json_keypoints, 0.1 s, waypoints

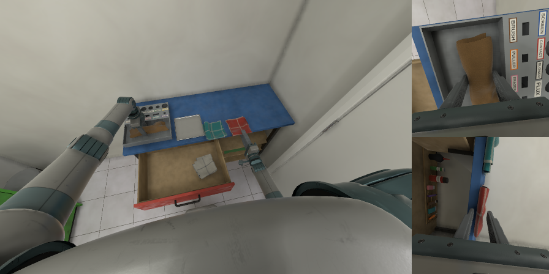R 589 -366 793, 100 0 -7, 7 0 100, 34. L 748 269 804, 7 0 -100, 100 1 7, 65. Base. Head -12 58. Camera 123 -15 1607, 51 -11 -85, -21 -98 0
{"right": {"points": [468.9, -366.4, 801.0, 586.7, -365.9, 765.5, 590.5, -366.0, 819.7]}, "left": {"points": [740.2, 269.2, 924.0, 790.7, 269.0, 807.1, 706.1, 268.2, 801.3]}, "base": [0.0, 0.0, 0.000], "head": [-0.210, 1.014]}

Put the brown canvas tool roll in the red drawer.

{"right": {"points": [468.7, -366.4, 798.9, 586.7, -365.8, 768.0, 590.0, -366.0, 811.2]}, "left": {"points": [739.4, 268.2, 923.6, 782.2, 268.9, 806.6, 715.3, 268.3, 801.4]}, "base": [0.0, -0.5, 0.000], "head": [-0.212, 1.011]}
